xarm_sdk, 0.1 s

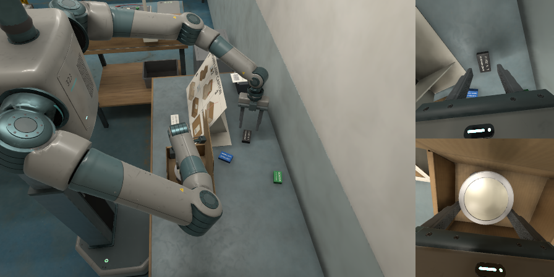R 387 -12 43, -1 0 -100, 0 -100 0, 127. L 708 173 82, -5 -16 -99, 95 -32 0, 67. Base. Camera 419 -612 1050, 7 60 -80, 99 -11 1
right.set_servo_cartesian([386.8, -11.8, 42.8, -180.0, 0.3, 0.0])
right.set_gripper_position(844)
left.set_servo_cartesian([708.0, 172.7, 81.8, 179.8, 9.8, 71.4])
left.set_gripper_position(445)
base.move(0.0, 0.0, 0.0)

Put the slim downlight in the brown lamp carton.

right.set_servo_cartesian([386.6, -12.4, 25.1, -179.8, 0.1, -0.1])
right.set_gripper_position(784)
left.set_servo_cartesian([708.0, 172.9, 81.7, 179.8, 9.8, 71.4])
base.move(0.1, 0.1, 0.0)
